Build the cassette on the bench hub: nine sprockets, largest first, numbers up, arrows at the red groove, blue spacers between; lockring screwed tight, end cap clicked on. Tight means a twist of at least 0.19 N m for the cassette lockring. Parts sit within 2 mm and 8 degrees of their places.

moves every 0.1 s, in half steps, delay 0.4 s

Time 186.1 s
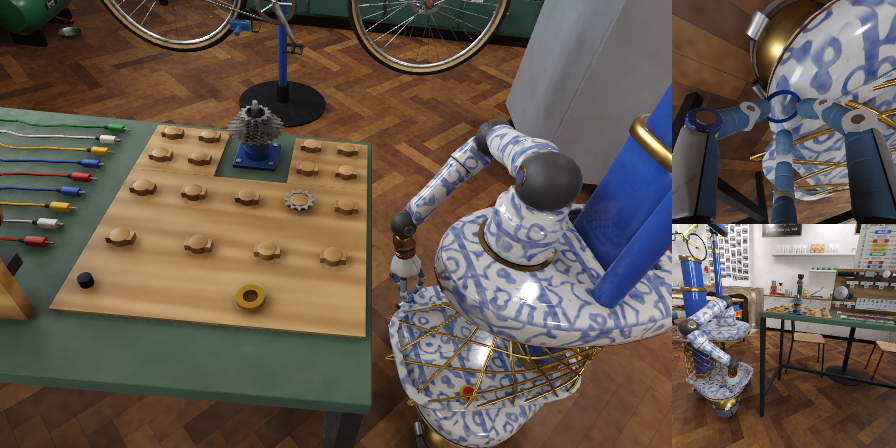C545 R578781458521596481567472431029t500478646i519511646m480512646e614660491

hold
R500502500
hold
hold
hold
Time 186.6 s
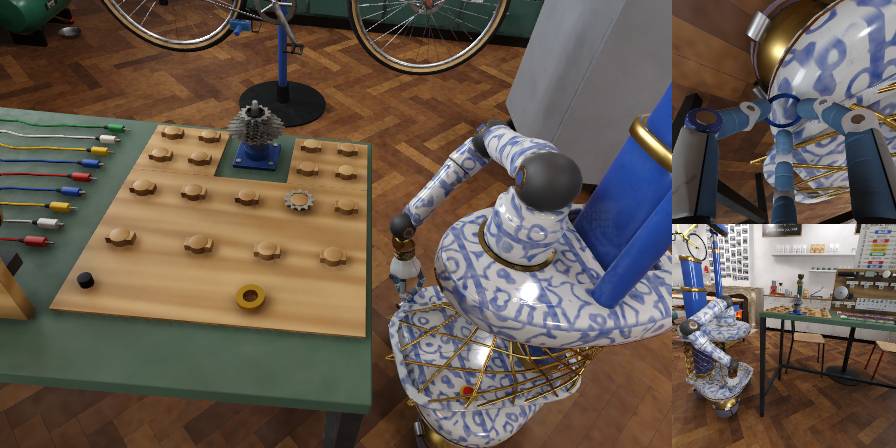C545 R578783458521596481567472431029t500478646i519511646m480512646e613661491

hold
Rt500499500i501500500
hold
hold
hold
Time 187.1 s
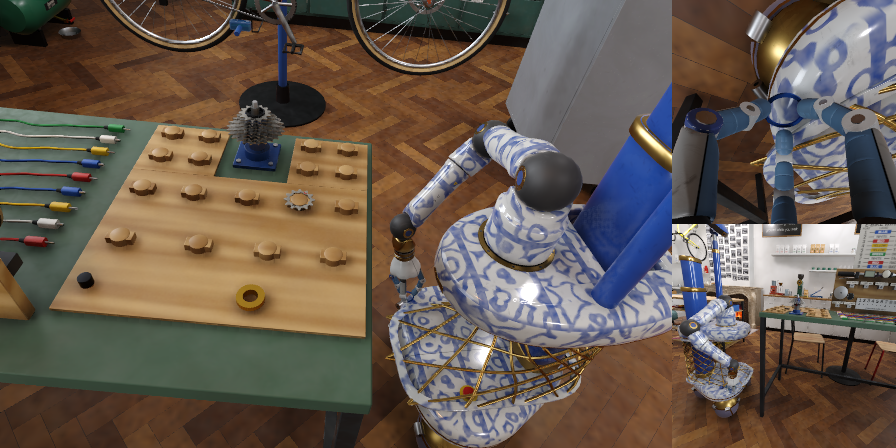C545 R578783458521596481567472431029t500478646i519511646m480512646e613661491

hold
hold
hold
hold
hold
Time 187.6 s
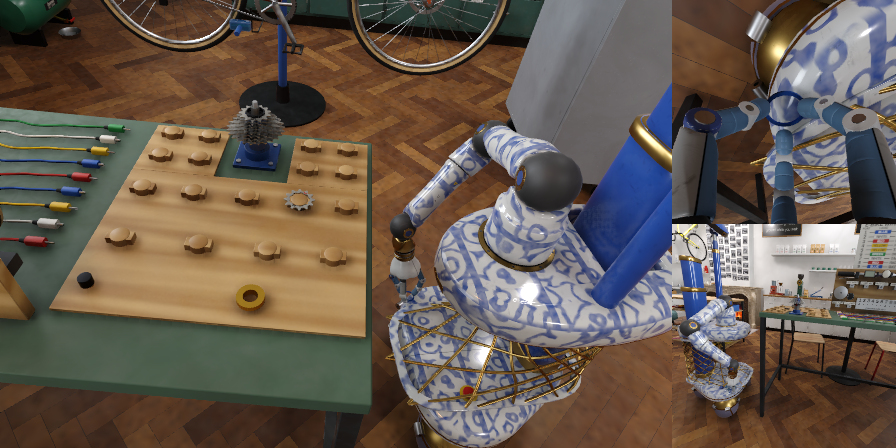C545 R578783458521596481567472431030t500477646i520511646m480512646e613661491

hold
hold
hold
Rt500500501
Ri499500500
hold
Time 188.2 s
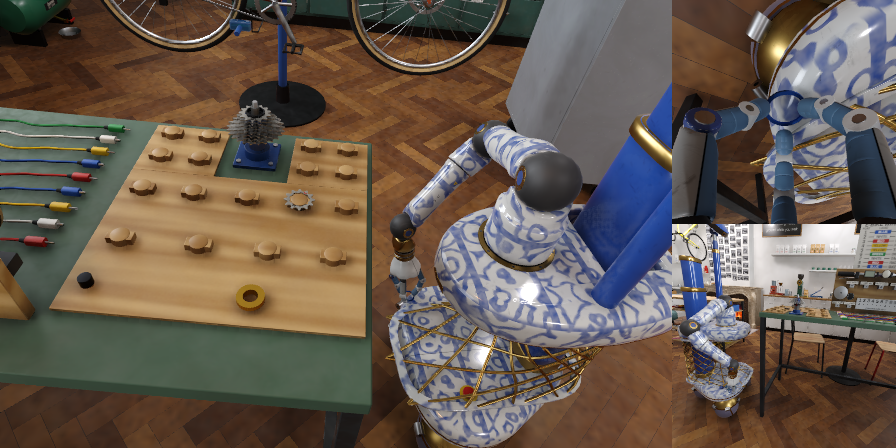C545 R578783458521596481567472431030t500477646i520512646m480512646e613661491

hold
hold
R500498500
Ri501500500
R502498502
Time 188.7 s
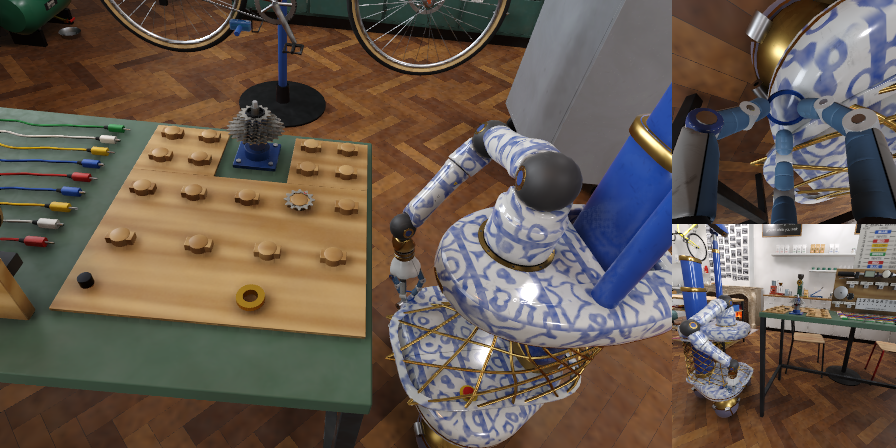C545 R578783458521596481567472431030t500477647i520511646m480512646e613661491

R502498504
R502500504
R502500502
R502500502
R502500502
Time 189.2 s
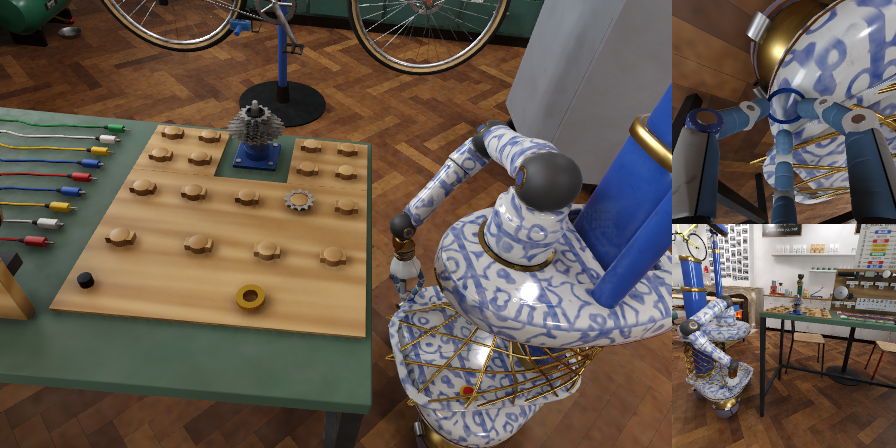C545 R578783458521596481567472431030t500477647i520511646m480512646e613661491

R502502500
hold
hold
hold
hold
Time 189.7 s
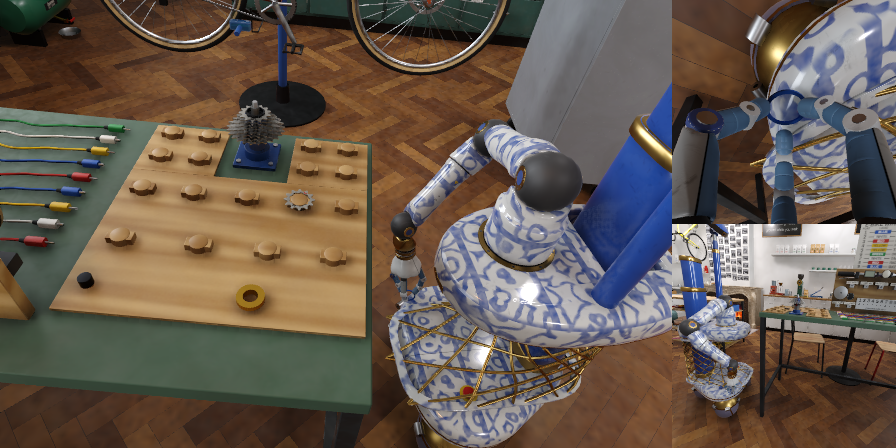C545 R579783458520596481567472431030t500477647i520512646m480512646e613660491

hold
hold
hold
hold
hold
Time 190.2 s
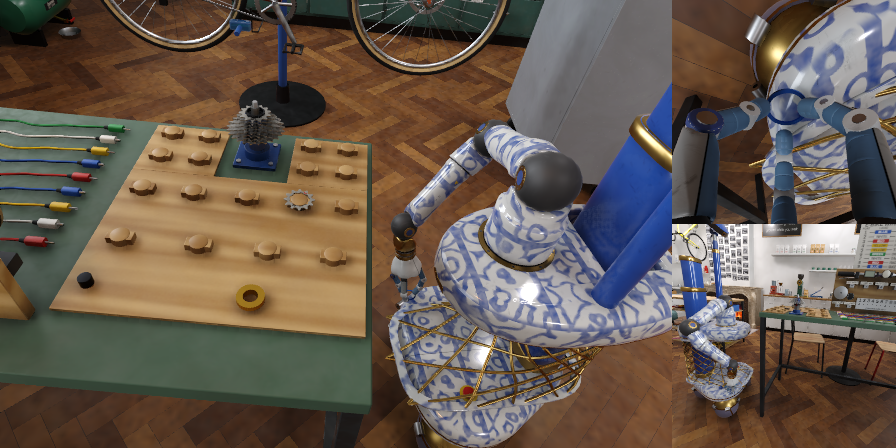C545 R579783458521596481567472431030t500477647i520511646m480512646e613660491

hold
hold
hold
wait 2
Rt500505499i496498500m503498500
hold
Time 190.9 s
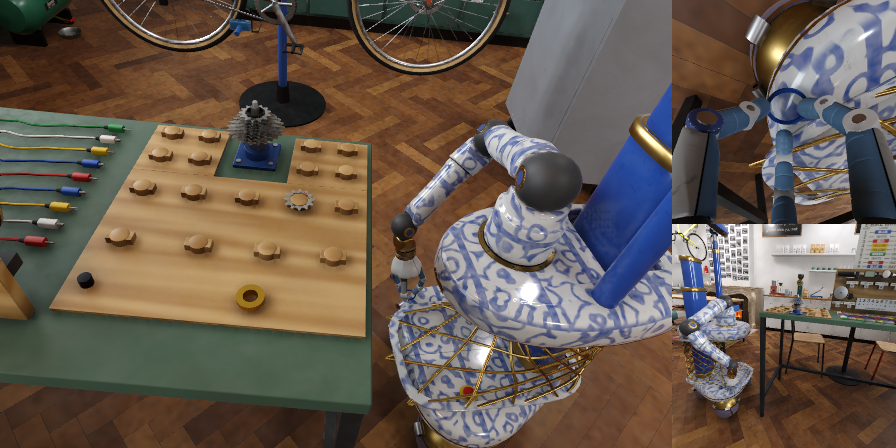C545 R579783458521596481567472431030t500477647i520511646m480512646e613660491

Rt500501500i499500500m500499500
Rt500504499i496498498m504497498
Rt500501500i499499500m501499500
Rt500502499i497498499m503499499
Rt500504498i494497498m505497498
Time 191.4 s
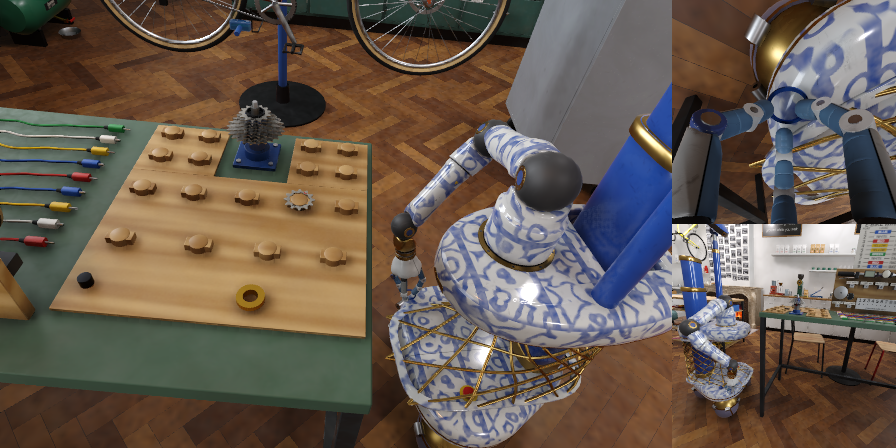C545 R579783458521596481567472431024t500480646i518510646m482510646e613660491

Rt500499501i500500501m500500501
Rt500501500i499499500m501500500
Rt500497502i503502502m497502502
Rt500498501
Rt500492501i507504501m493504501
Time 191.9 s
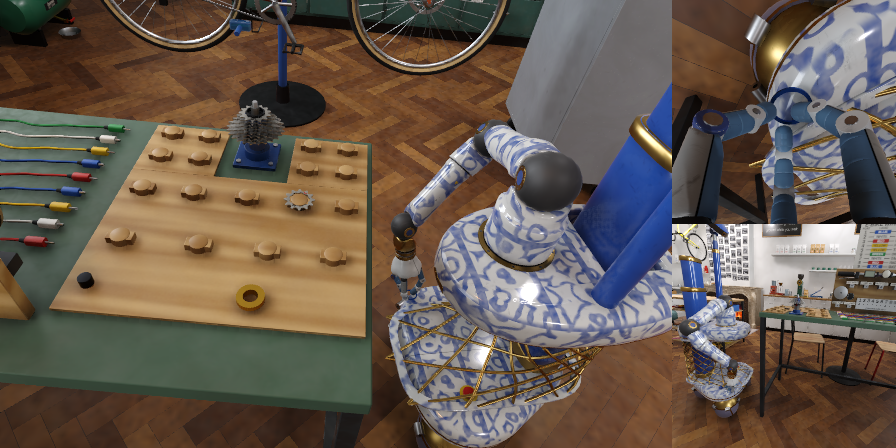C545 R579783458521596481567472431015t500484645i513508645m487508645e613660491

Rt500493500
hold
hold
hold
hold
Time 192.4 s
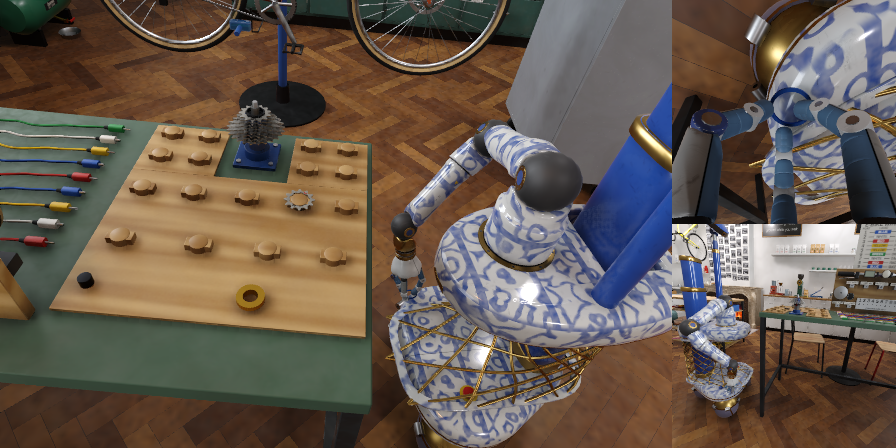C545 R579783458521596481567472431023t500480647i516510647m483510647e613660491

R500498500
R500496500
R500492500
R500490500
R500490500
hold
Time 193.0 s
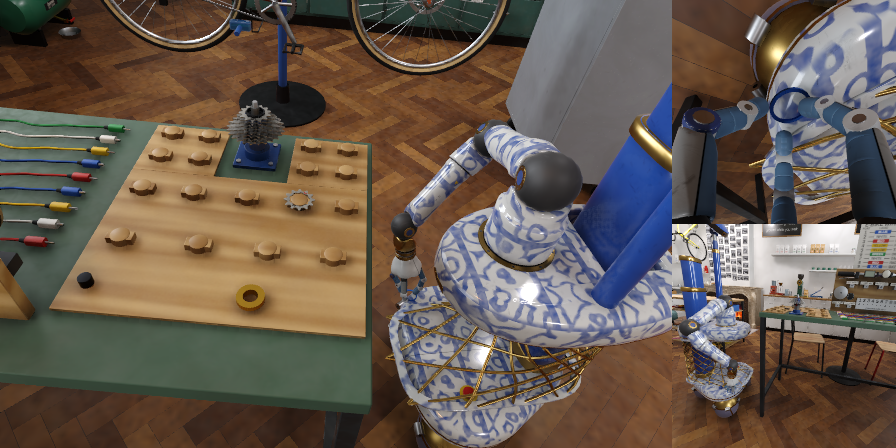C545 R579783458521596481567472431033t500475647i521512647m479512647e613660491

hold
hold
Rt500502500i502501500m498501500
hold
hold
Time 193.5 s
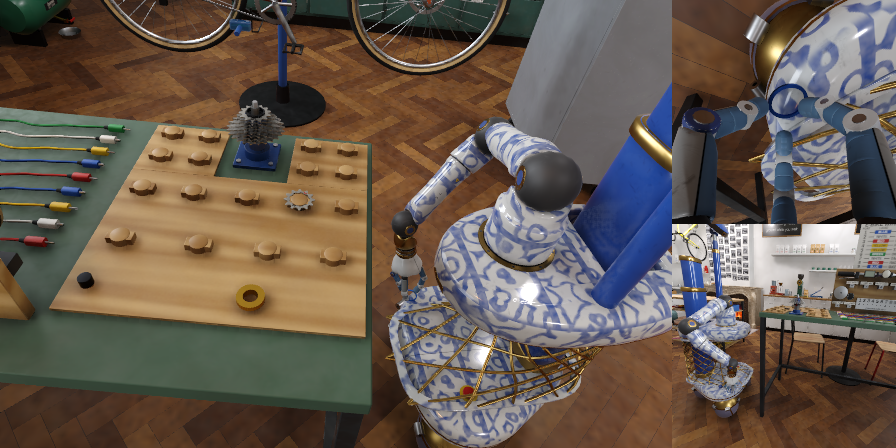C545 R579781458521596481567472431033t500475647i521512647m479512647e614659492

Ri502501500m498501500
Rm498501500
Rm498501500
Ri502501500m498501500
Rm498501500
Ri502501500m498501500
Ri502501500m498501500
Ri502501500m498501500
Ri502501500
R500500500500500502500
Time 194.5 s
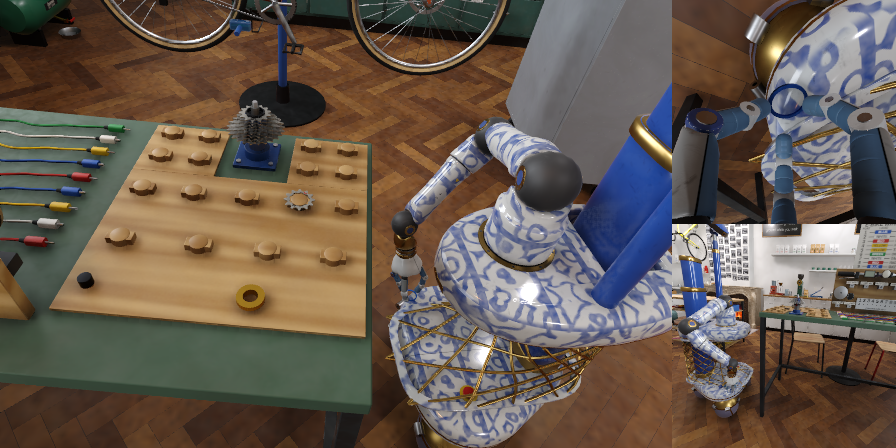C545 R579781458521596481567472431037t500477647i524514647m475514647e614659492

R508500504
R514500508498498502500
R512502506
R506504504
R500504500
R498504500
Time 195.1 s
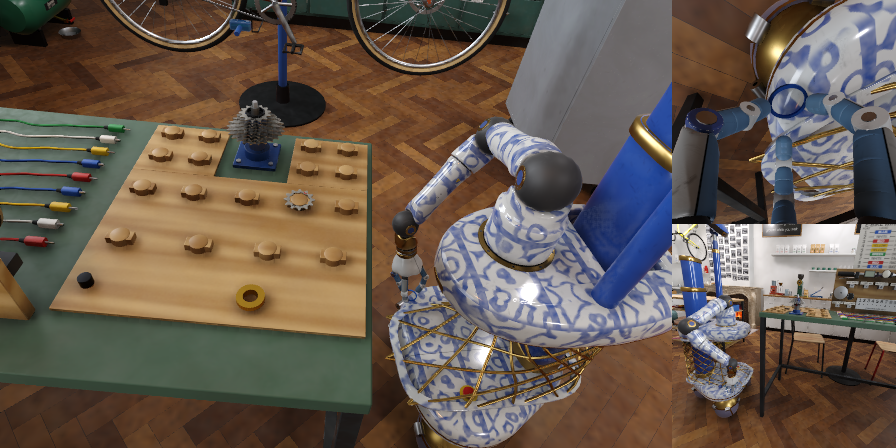C545 R579781459520596481567473431041t500477647i527516647m472516647e615659492

hold
R500502500
hold
R500502500
R500502500
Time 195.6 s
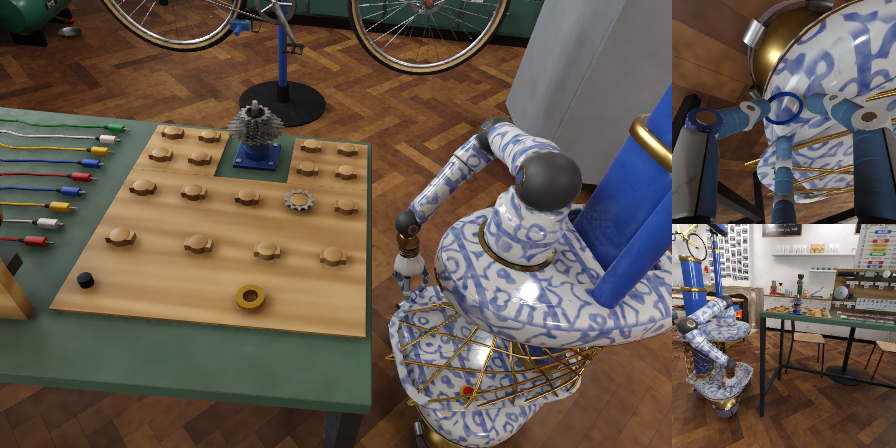C545 R581782460519596480568472432042t500477647i527516647m472516647e615659492

R500502500
hold
hold
hold
hold
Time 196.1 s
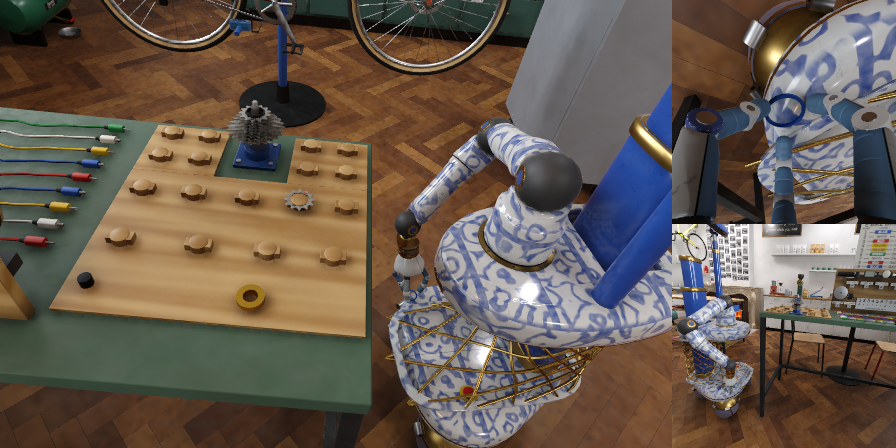C545 R581783460519596480568473432042t500477647i527516647m472516647e615659492

hold
hold
hold
hold
hold
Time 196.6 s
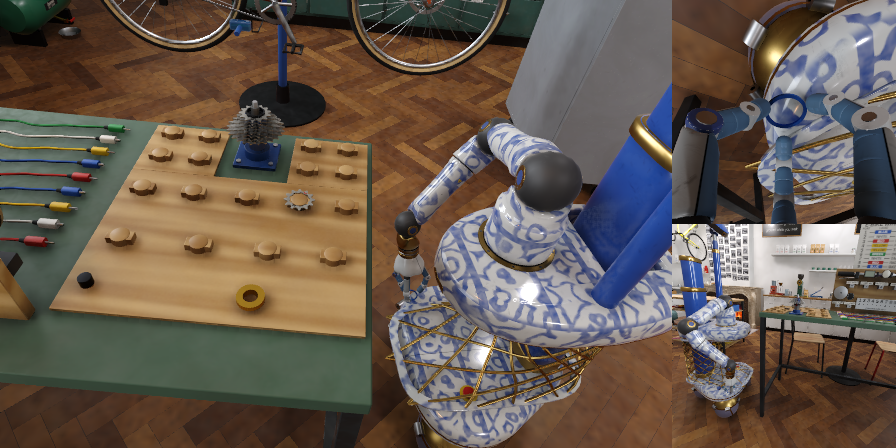C545 R581783460519596480568473432042t500477647i527516647m472516647e615659492

R500502500
hold
hold
R500502500
hold
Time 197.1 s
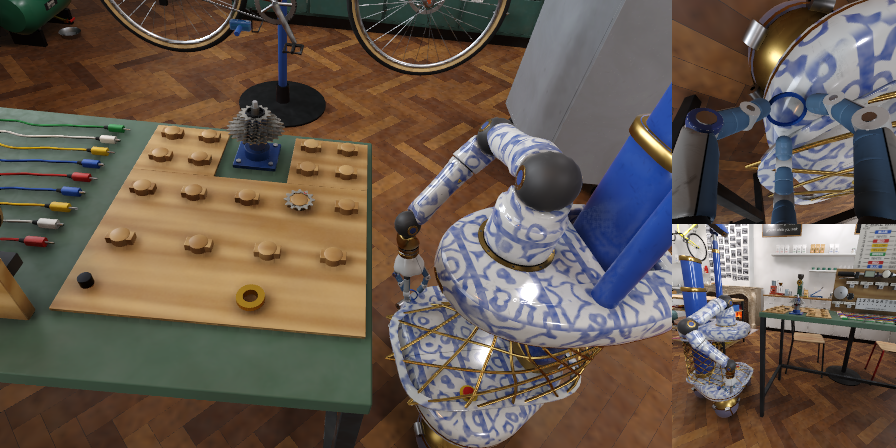C545 R581783460519596480568473432042t500477647i527516647m472516647e615659492

hold
hold
R500498500e508502498
hold
hold
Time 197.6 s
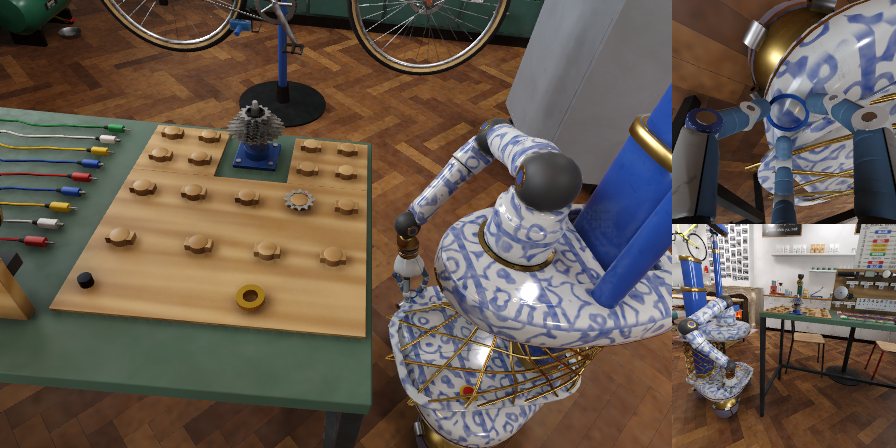C545 R581784460519596480568472432042t500477647i527516647m472516647e615660492

hold
hold
Ri499499500m501499500
Ri498499501m502499501
hold
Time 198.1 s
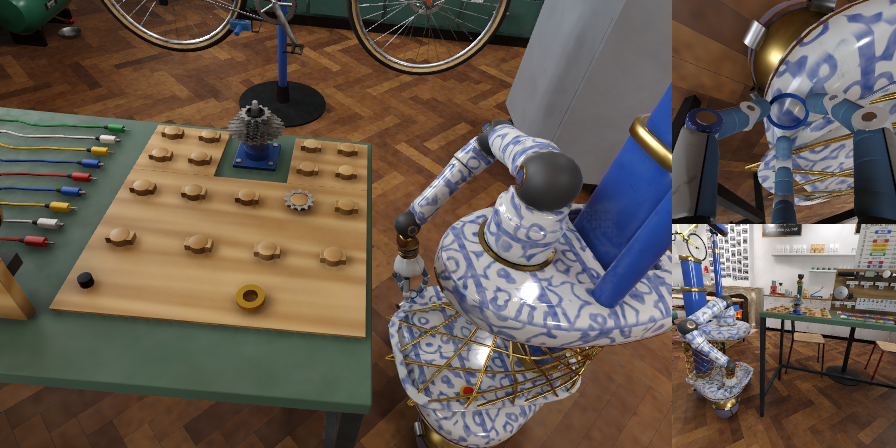C545 R581783460519596480568472432042t500477647i527516647m472516647e616660491

hold
Ri498499501m502499501
hold
hold
Rm502499500
Ri498499500
